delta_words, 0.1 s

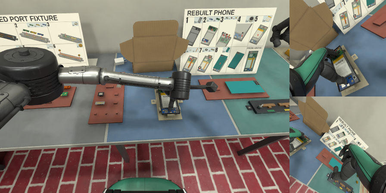R 358 203 294, 0 100 -1, -17 1 98, 24, tips 17 20 106, 16 73 108, 6 44 74, -10 40 66, -21 39 59. L 101 449 331, -2 100 0, 2 0 -100, 91, tips 15 5 124, 21 -101 125, 4 -100 126, -12 -101 122, -27 -93 108. Base. Head 0 45. Camera 494, 0 80 60, 100 0 0

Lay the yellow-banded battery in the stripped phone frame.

R right 0 close 1t500500500i500501500m500500500r500500500l500500500 L up 4 near 1 open 2t500502500i500501500m500500500r500499500l499494497 B500500500 E500499
